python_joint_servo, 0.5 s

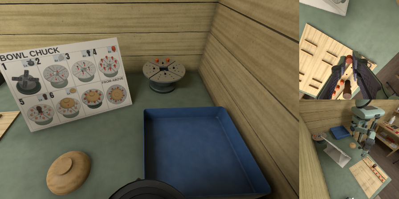R joints -102 107 79 68 79 106 87, 461 554 990, 0 2 -100, -82 -57 -1, 16. Torso joints 599. Base. Head -2 45. Camera 237 -3 1331, 71 -2 -71, -3 -100 0
arm.servo_j([-1.787, 1.861, 1.373, 1.182, 1.383, 1.852, 1.516])
arm.gripper.move(0.016)
torso.move(0.599)
base.move(0.000, 0.000, 0.000)
head.move(-0.035, 0.785)

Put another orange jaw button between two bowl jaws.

arm.servo_j([-1.743, 1.909, 1.289, 1.486, 1.240, 1.862, 1.123])
arm.gripper.move(0.008)
head.move(-0.037, 0.786)
